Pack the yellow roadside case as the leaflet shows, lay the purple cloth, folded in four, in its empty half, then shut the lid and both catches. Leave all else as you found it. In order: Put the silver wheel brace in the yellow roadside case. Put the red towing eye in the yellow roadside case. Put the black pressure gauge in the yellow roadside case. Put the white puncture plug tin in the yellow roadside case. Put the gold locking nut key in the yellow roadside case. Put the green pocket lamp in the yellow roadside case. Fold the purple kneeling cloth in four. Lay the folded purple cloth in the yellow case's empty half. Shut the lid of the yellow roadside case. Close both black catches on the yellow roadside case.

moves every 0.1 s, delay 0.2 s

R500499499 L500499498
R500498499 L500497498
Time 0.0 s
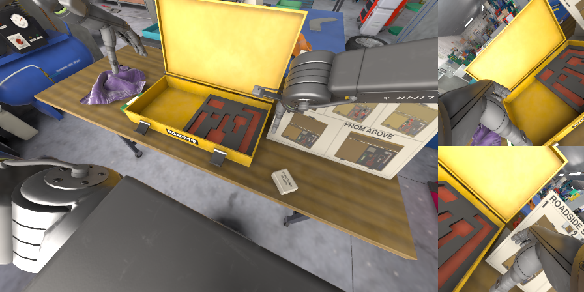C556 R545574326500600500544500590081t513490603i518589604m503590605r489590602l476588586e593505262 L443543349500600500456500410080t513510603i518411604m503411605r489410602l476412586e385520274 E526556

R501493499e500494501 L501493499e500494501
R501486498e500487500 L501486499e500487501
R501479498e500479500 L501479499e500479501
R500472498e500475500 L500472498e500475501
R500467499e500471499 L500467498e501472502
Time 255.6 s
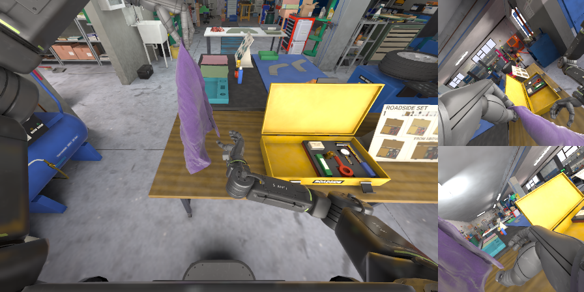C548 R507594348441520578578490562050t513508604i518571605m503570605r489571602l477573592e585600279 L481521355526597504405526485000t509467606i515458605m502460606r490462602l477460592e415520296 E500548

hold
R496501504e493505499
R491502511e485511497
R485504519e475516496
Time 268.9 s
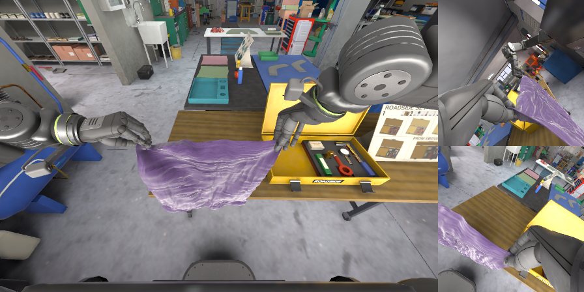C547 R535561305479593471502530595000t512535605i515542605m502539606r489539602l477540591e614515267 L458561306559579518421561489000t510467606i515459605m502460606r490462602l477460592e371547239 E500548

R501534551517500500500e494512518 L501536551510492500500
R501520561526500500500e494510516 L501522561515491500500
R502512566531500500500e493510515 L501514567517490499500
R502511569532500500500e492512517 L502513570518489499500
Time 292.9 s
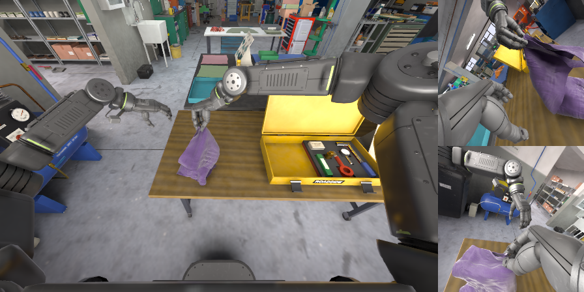C548 R486576344481596479417496556000t512531604i518544605m504543606r489539602l476540592e574522301 L443586363517597520410523463060t513497605i517424605m503424605r490424602l477422591e391563281 E500548

R528467510490517508500e520491488 L510484460495475482500
R526469509491515508500 L511485460495475482500
R523470508493514507500 L511485460496476482500
R522471507493513507500 L511485461496476482500
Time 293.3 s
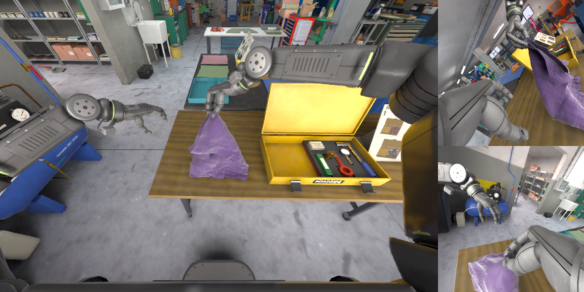C548 R496565348467590472432498573000t512531604i518544605m504543606r489539602l476540592e583519297 L445581351530593522431537438060t513497605i517424605m503424605r490424602l477422591e380561266 E500548

R521470507494513507500 L510487466496480484500
R521470507495512507500 L509489473497484487500
R520469508495512507500 L506493482498490491500
R520469508495511507500e510492489
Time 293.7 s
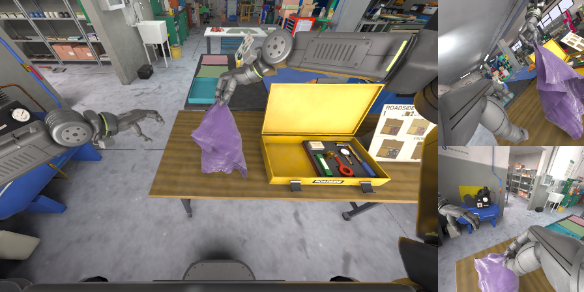C548 R502555351455585471444499583000t512531604i518544605m504543606r489539602l476540592e589517293 L448577339540587527457544421060t513497605i517424605m503424605r490424602l477422591e374555252 E500548

R518471507495511507500
R517474506496510506500
R512481503497507505500
R507489501
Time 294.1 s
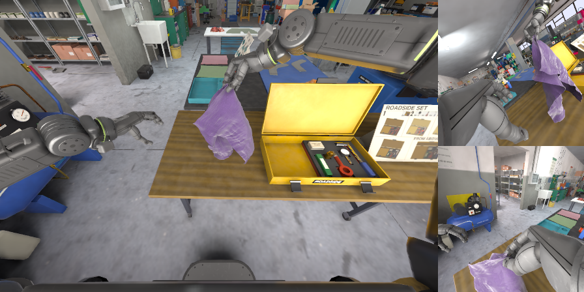C548 R508545354445579473455500589000t512531604i518544605m504543606r489539602l476540592e592515289 L449575336544585529465546418060t513497605i517424605m503424605r490424602l477422591e373553248 E500548

hold
R502499499500501500500
hold
hold
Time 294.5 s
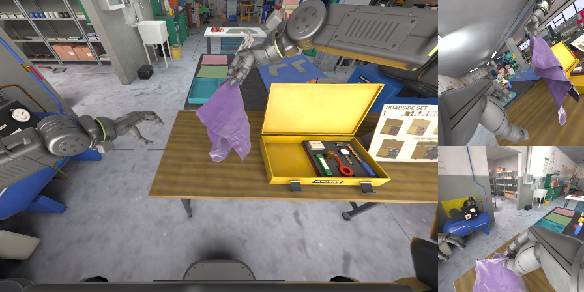C548 R510542355441576474459500591000t511531604i518544605m504543606r489539602l476540592e594514288 L449575336544585529465546418060t513497605i517424605m503424605r490424602l477422591e373553248 E500548

hold
hold
hold
L501500499
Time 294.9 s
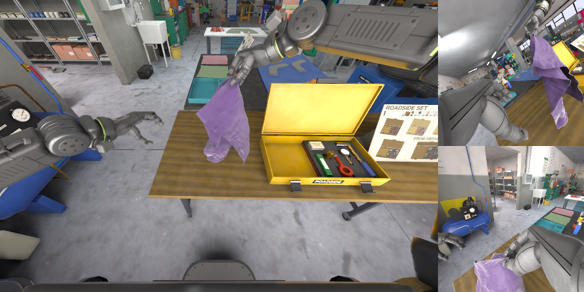C548 R510542355441577474460500592000t511531604i518544605m504543606r489539602l476540592e594514288 L449575336544585529465546418060t513497605i517424605m503424605r490424602l477422591e373553248 E500548

L502500499
hold
hold
hold
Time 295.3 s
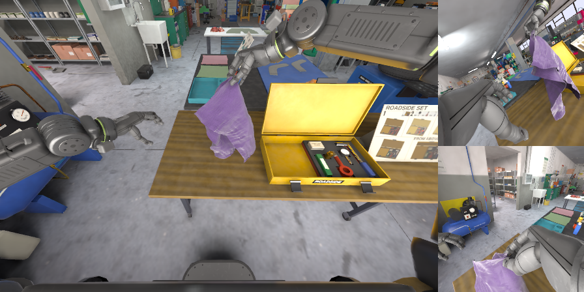C548 R510542355441577474460500592000t511531604i518544605m504543606r489539602l476540592e594514288 L449576336544585529465546418060t513497605i517424605m503424605r490424602l477422591e373553248 E500548

hold
hold
hold
hold
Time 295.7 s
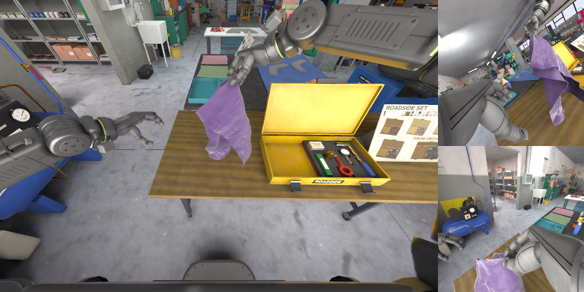C548 R510542355441577474460500592000t511531604i518544605m504543606r489539602l476540592e594514288 L450576336544585529465546418060t513497605i517424605m503424605r490424602l477422591e373553248 E500548

hold
hold
hold
hold
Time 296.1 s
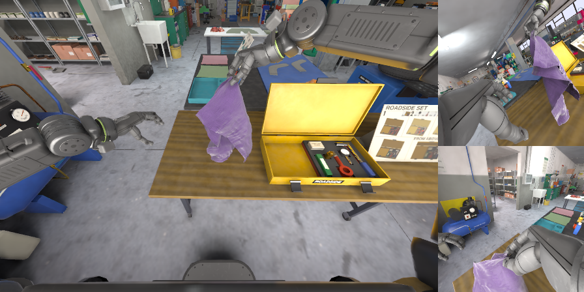C548 R510542355441577474460500592000t511531604i518544605m504543606r489539602l476540592e594514288 L450576336544585529465546418060t513497605i517424605m503424605r490424602l477422591e373553248 E500548

hold
hold
hold
hold
